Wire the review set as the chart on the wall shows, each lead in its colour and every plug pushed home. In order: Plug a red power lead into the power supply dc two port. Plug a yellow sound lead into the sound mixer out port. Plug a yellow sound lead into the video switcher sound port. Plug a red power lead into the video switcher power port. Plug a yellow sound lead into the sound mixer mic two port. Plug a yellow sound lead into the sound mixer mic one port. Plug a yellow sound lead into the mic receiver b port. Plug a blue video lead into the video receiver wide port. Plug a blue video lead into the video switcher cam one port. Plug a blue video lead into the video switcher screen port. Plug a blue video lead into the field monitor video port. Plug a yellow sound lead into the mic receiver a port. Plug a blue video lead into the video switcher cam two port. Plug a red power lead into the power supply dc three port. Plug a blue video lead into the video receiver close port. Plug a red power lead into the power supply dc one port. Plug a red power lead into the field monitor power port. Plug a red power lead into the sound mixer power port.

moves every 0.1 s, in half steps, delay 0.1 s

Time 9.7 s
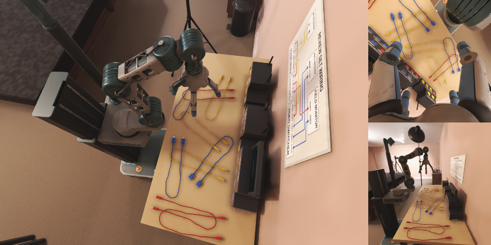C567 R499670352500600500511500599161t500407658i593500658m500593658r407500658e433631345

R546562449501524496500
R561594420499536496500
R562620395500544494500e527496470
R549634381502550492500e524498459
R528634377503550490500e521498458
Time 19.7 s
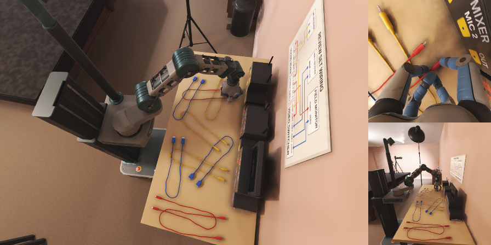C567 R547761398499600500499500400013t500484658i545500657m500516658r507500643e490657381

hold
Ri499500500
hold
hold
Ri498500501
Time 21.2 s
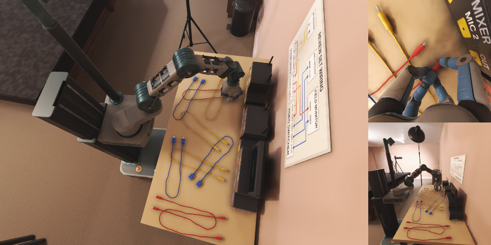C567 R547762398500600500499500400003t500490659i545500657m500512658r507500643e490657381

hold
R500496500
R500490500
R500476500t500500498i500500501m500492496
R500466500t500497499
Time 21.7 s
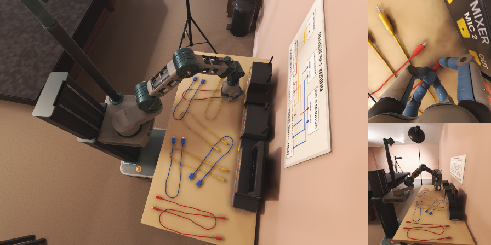C567 R547760398499600500499500400003t500490659i545500657m500512658r507500643e489656381

R500466500t500496499
R500474500t500501498m500492496
R500486500t500505498m500492496
Rt500509497m500495497
Rt500507499m500493496
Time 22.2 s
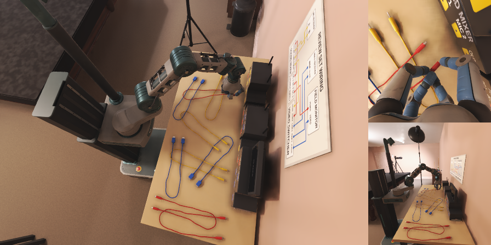C567 R547754398500600500499500400003t500488658i545500658m500509657r508500642e487654381

Rm500492496
Rt500507499i494500500
Rt500508498i495500501
Rt500508496i495500501m500492496
Rt500504497i495500500
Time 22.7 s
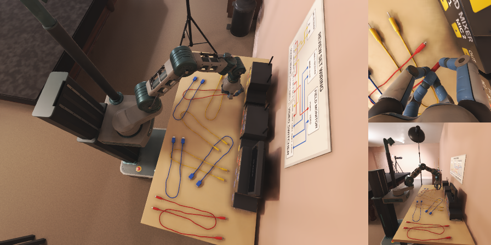C567 R547754398499600500499500400002t500491659i542500658m500511658r508500643e487654381

Rt500499499i494500500
Rt500497499i493500499
Rt500497499i493500499
hold
Rt500507498i496500500m500494497
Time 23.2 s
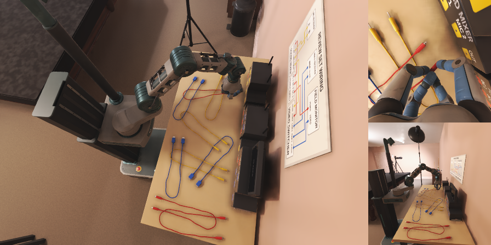C567 R547754398499600500499500400004t500486658i533500658m500509657r508500642e487654381

Rt500507499i498500500m500495497
hold
Rt500508497m500493496
Rt500509496m500492496
R501498498498500499500t500509495
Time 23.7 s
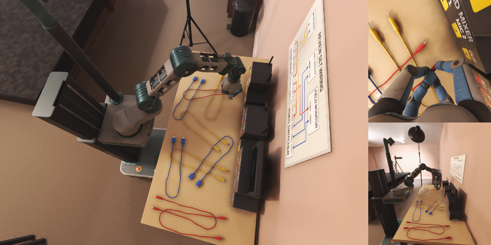C567 R547754399499600500499500400002t500490659i531500658m500511657r508500642e487654381

R497494489497500495500
R497488476497502489500t500506496
R492480456496506478500
R489476436494510469500
R484478418495512461500
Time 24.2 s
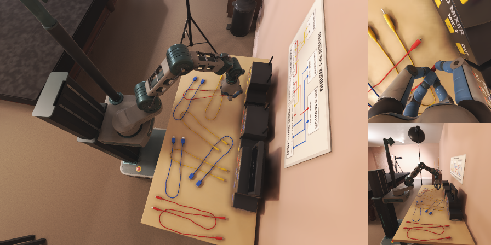C567 R547751392511599498496498400002t500490658i531500658m500511658r508500642e479645378

R482484403494514455500
R484500397493516452500
R485516402493516452500
R493530417495512459500
R501540432497508468500
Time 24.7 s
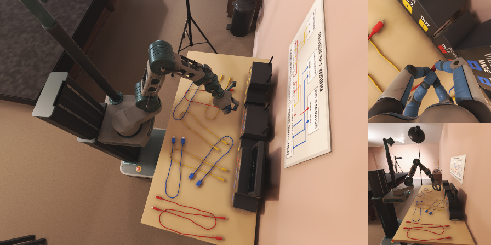C567 R544751367549587489482498402002t500490658i531500658m500511658r508500642e469638371

R510542453498506479500
R515538471500504487500
R514528487
R510520495501500498500
hold
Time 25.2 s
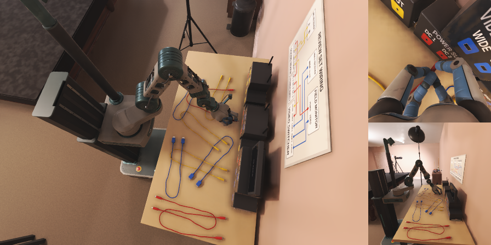C567 R547759358560579486478500402002t500490658i531500658m500511658r508500642e478643368

R502502501
hold
hold
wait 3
R502500499
R507498498500498500500
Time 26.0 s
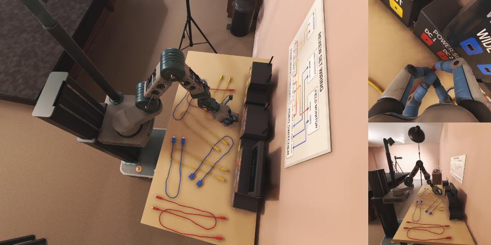C567 R547760358560579487478500402002t500490658i531500658m500511658r508500642e478643368

R511498499
R515498498500498500500
R513498498
R509498496
R507498498
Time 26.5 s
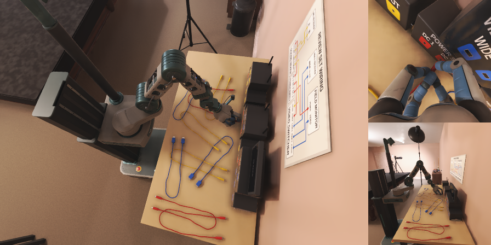C567 R550760357560579487479500402002t500490658i531500658m500511658r508500642e479644367

R509500498
R507500498
hold
R504498499
hold
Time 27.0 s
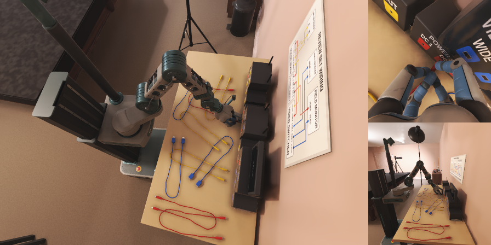C567 R551760357560579487480500402002t500490658i531500658m500511658r508500642e480644367

hold
hold
R502498499500500494500t500501500m500490495
R502498499497500489500t500502499m500487493
R501500498497500482500m500485492
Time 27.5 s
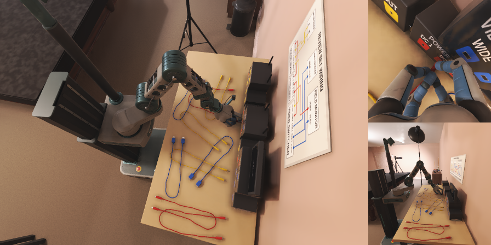C567 R551759357563577487480500402002t500489659i531500658m500510657r508500642e480644367

R500500500495500480500t500505497m500485492
R501500498497500482500t500507496m500485491
R502500501497500489500t500509495
R502500499
R502498499499500498500
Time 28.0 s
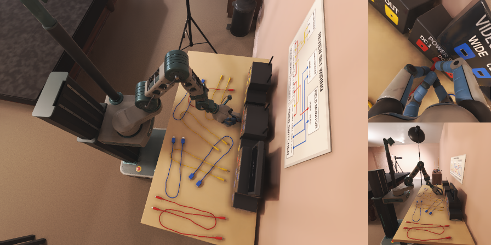C567 R552759357571569485480500402001t500489658i531500658m500509657r509500642e482647370

hold
R502500499
Rt500506497m500492494
Rt500511495m500488493
Rt500515492
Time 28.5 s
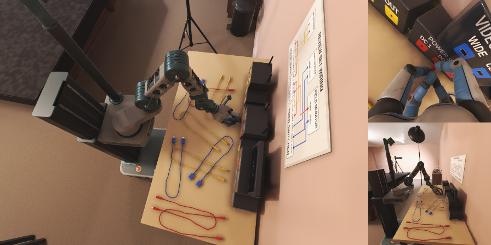C567 R552759357572568485480500402001t500489658i531500658m500509656r509500642e482647370

Rt500518490m500488493
Rt500521488
Rt500522486
Rt500523485
hold
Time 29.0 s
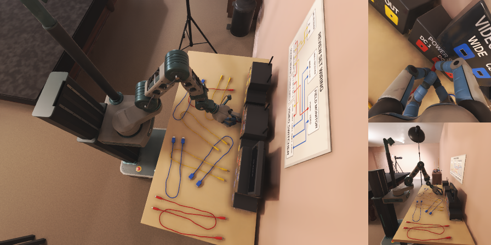C567 R552759357572568485480500402000t500493656i531500658m500512658r509500641e482647370

hold
hold
R504500499
R510500501
R515500500
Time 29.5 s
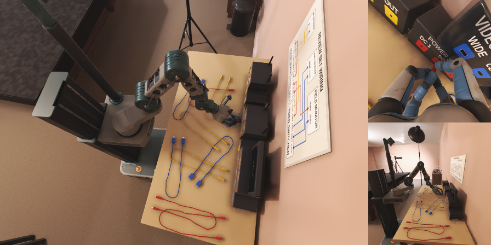C567 R552759357571568485480500402000t500494656i531500658m500513658r510500640e482647370

R515500498
R518498495
R520496495
R521496494
R521498494
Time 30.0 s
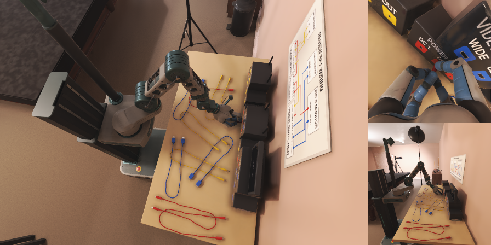C567 R553760357571569485480500402000t500496655i531500658m500514658r511500639e483647369

R523500494t500496501
Rt500494502
R524498497t500493503
R518498497t500499500
R516494501t500505499r495500504
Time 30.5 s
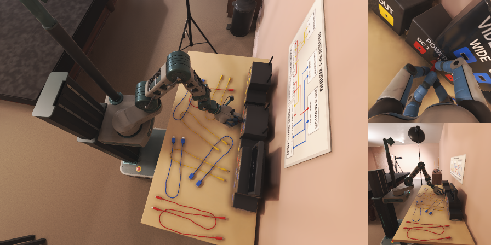C567 R554760356571569485479500402002t500487658i531500658m500508655r510500641e484648369

R516494501t500511496
Rt500508497r496500503
Rt500512494r494500505
Rt500515491r491500507
Rt500491499m500507500r489500509
Rt500491499r487500510
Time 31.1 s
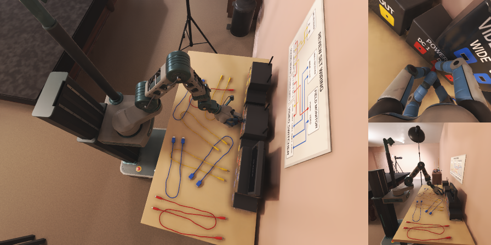C567 R554760356571569485480500402002t500489657i531500658m500510656r509500641e483648369

Rt500491499m500507500r487500510
Rt500489500i504500501m500507500r490500507
Rt500495501i508500502m500506499r494500505
Rt500499502i512500503m500503500r498500503
Ri515500503m500500499r502500500
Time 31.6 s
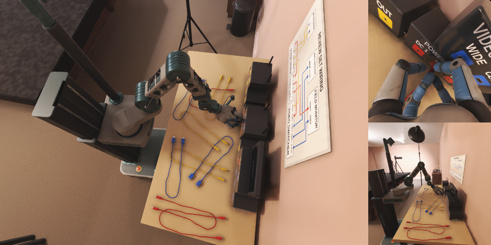C567 R556759356572568485480500402025t500477658i527500656m500521655r504500646e483648369

Rt500502501i516500504m500499500r505500498
Ri516500504r506500496
Rt500501500r506500495
Rr501500498
Rr498500501
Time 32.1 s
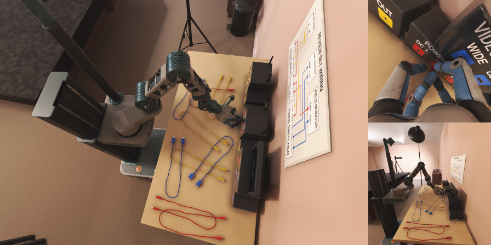C567 R555759356572568485480500402022t500479658i528500656m500520655r510500641e484648369

Rr497500502
R506498500
R502496501
R493492502
R480482505i515500504
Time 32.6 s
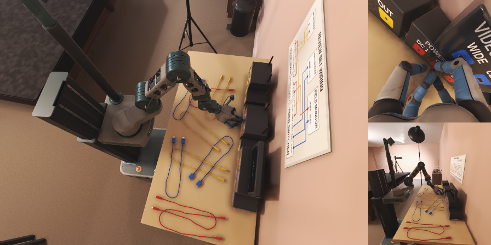C567 R555759357572568485480500402022t500479658i532500658m500520655r508500643e483647369

R466472501503502503500
R455464491510504509500i503500501
R452456473521508521500i492500498m500500501
R454454451532516532500t500501499i489500497
R458462429543522546500m500500501
